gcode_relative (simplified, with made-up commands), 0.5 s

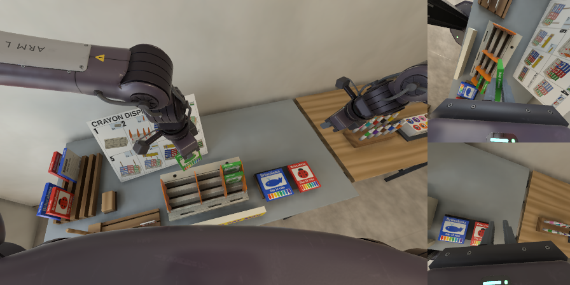R 511 -399 290, 39 0 -92, 52 -82 22, 18. L 381 79 315, 6 -7 -100, 81 59 0, 12. Base. Head 0 57. Camera 126 -2 769, 54 0 -84, 0 -100 0

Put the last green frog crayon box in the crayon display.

T2 G91 G1 X-27.2 Y-132.5 Z-10.9 A-1.2 B-1.2 C-17.1 S0.0
